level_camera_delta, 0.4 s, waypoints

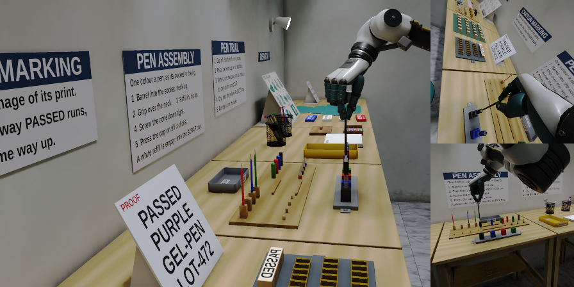R 310 162 1083, -7 100 -4, -83 -8 -55, 0, tips 15 39 124, 16 57 125, 6 44 71, -10 41 63, -21 40 57. Base. Camera 394, -1 20 98, 100 5 0

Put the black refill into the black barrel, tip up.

R502562500500500502500t501502499i500498500m500500500r500500500l500500500 B500500500
